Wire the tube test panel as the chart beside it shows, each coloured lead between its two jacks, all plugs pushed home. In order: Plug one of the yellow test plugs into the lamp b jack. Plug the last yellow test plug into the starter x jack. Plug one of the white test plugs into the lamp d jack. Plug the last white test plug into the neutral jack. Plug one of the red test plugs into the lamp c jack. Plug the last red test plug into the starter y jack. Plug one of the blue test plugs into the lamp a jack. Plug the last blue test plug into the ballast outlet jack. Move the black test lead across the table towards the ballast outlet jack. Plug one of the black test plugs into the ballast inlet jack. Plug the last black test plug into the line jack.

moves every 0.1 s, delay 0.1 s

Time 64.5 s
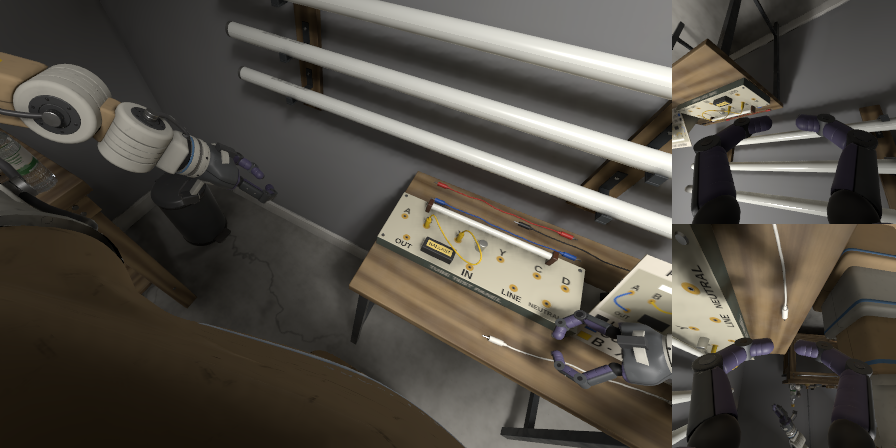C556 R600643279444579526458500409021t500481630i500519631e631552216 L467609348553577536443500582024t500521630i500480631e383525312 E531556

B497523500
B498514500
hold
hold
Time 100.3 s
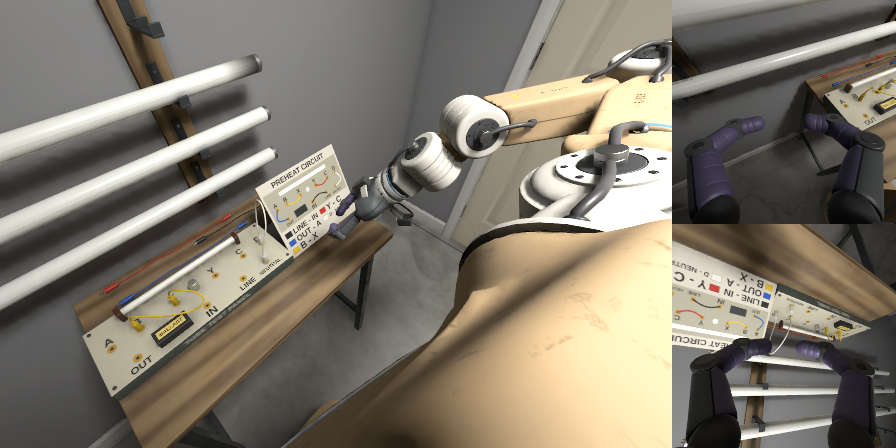C548 R500611351439577520469500405025t500479630i500521631e595539338 L350607246465550579591500540040t500528630i500472631e399569140 E453548

hold
R500499498
hold
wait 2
B501499496
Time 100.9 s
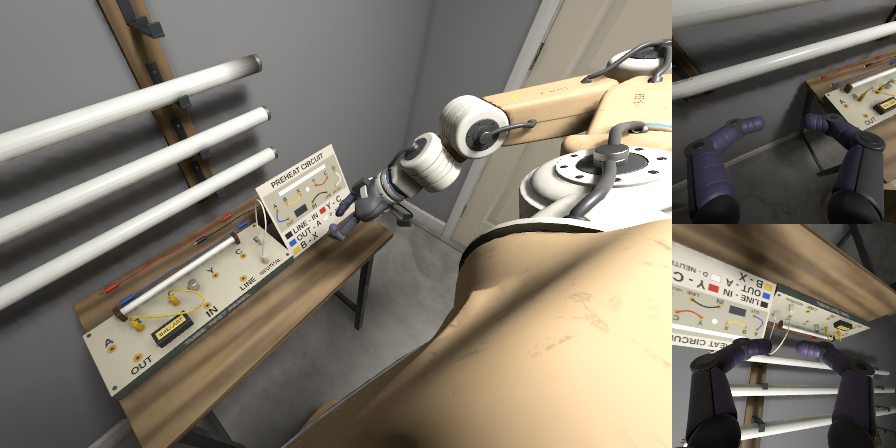C548 R500611351439577520469500405025t500479630i500521631e595539338 L350607246465550579591500541040t500528630i500472631e399569140 E453548

B503497484
B507494468
B510491452
B513489440
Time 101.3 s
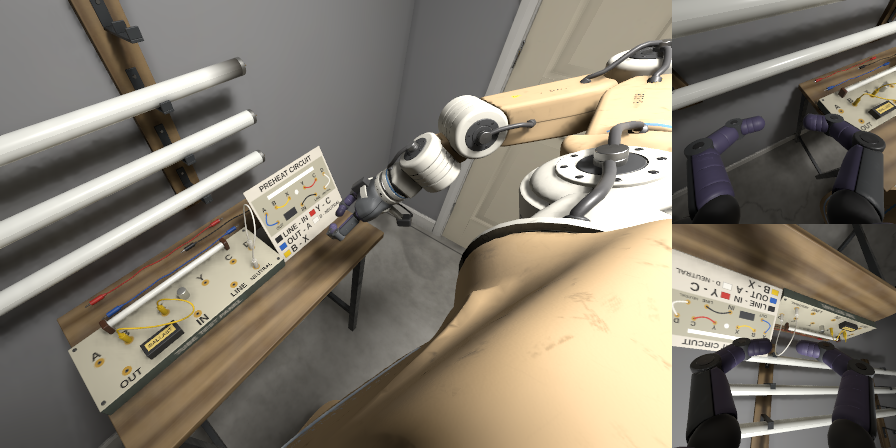C548 R499611351439577520469500405025t500479630i500521631e593539340 L350607247465549580591500540040t500528630i500472631e400569138 E453548

B514487431
B515487428
B515487429
B513489438
